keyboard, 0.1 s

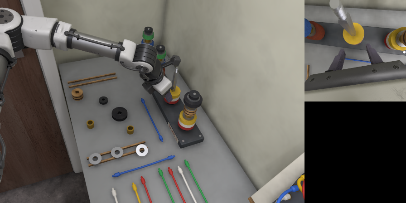R 89 656 637, 33 90 29, 65 0 -76, 58. Base. Camera 1555, 6 74 67, 100 -8 0

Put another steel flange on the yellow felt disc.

> a8 s8 q4
